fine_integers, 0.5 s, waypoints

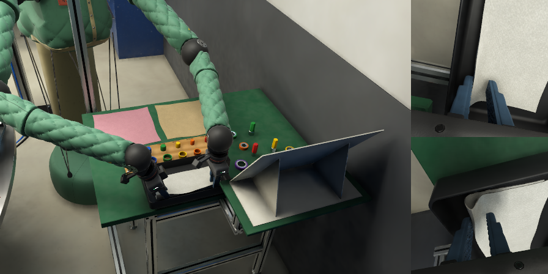R 975 -77 815, 11 41 -91, -96 29 1, 21. L 1029 100 810, 0 0 -100, -96 29 0, 21. Base. Camera 1679 -519 1771, -58 50 -64, 60 80 7
97472,-7735,81492,-16526,22253,3772,2094,102880,10033,81037,-18695,25229,45,2064,0,0,0

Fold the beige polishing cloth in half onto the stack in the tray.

97565,-7751,82458,-16537,22263,3693,2394,102960,9976,81917,-18714,25239,23,2364,6,-17,5
